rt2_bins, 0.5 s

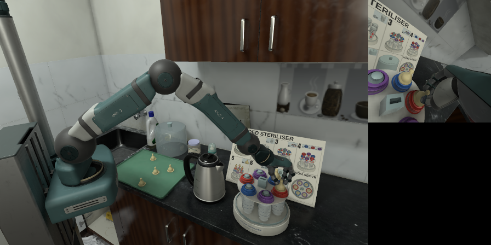R 728 -179 212, 15 -4 -99, 95 -28 15, 13, tips 15 33 125, 24 60 125, 6 61 126. Base. Camera 164 -662 752, 33 86 -38, 92 -38 -7

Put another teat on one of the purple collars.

0 127 129 138 128 128 128 202 128 129 128 128 128 128 128 127 127 128 128 128
